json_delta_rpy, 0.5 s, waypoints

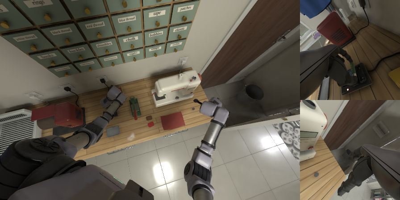R 625 -218 244, 7 -18 -98, 93 -35 13, 96, tips 15 -12 123, 26 105 124, 5 106 125, -16 106 122, -40 102 103. L 304 494 86, -1 1 -100, 77 -64 -1, 28, tips 15 -17 124, 23 -75 126, 5 -44 63, -12 -42 56, -28 -40 52. Base. Camera 209 27 988, 32 18 -93, 49 -87 0

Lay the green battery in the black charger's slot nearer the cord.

{"right": {"position": {"x": -0.1, "y": -0.2, "z": 0.0}}, "left": {"position": {"x": 1.7, "y": 1.1, "z": -1.3}, "rotation": {"roll": 0.0, "pitch": 0.0, "yaw": 1.4}, "grip": 0.14, "thumb": {"thumb_x": 1.0, "thumb_y": -8.3, "thumb_z": -0.9}, "index": {"index_x": -1.0, "index_y": 8.3, "index_z": -1.3}, "middle": {"middle_x": 0.0, "middle_y": 0.0, "middle_z": -0.1}, "ring": {"ring_x": 0.2, "ring_y": 0.4, "ring_z": 0.2}, "little": {"little_x": 0.2, "little_y": -0.1, "little_z": -0.1}}}
